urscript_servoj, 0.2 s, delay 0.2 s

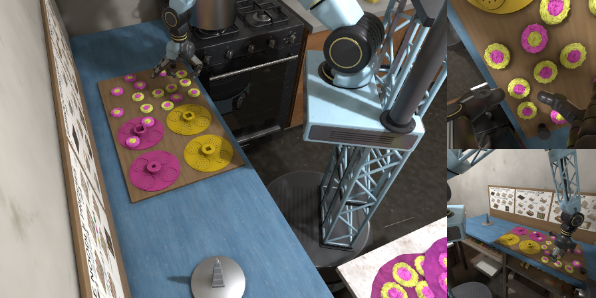R joints 26 48 2 104 -2 27 -29, 660 -264 57, 2 1 -100, 99 11 2, 56, tips 0 -41 164, 30 125 157, 0 38 166, -30 123 159. Torso joints 585. Base. Camera 294 915 947, 11 -66 -75, -99 -15 -1
servoj([0.4538, 0.8458, 0.0428, 1.8198, -0.0375, 0.4646, -0.5008])
rq_move(162)
set_thumb([0.000, -0.041, 0.164])
set_index([0.030, 0.125, 0.157])
set_middle([0.000, 0.038, 0.166])
set_ring([-0.030, 0.123, 0.159])
set_torso([0.585])
set_base([0.000, 0.000, 0.0000])

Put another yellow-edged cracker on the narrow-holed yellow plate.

servoj([0.4643, 0.8568, 0.0420, 1.8039, -0.0404, 0.4649, -0.5098])
rq_move(161)
set_thumb([0.000, -0.040, 0.163])
set_middle([0.000, 0.039, 0.166])
set_ring([-0.030, 0.125, 0.156])
set_base([0.000, 0.000, -0.0001])
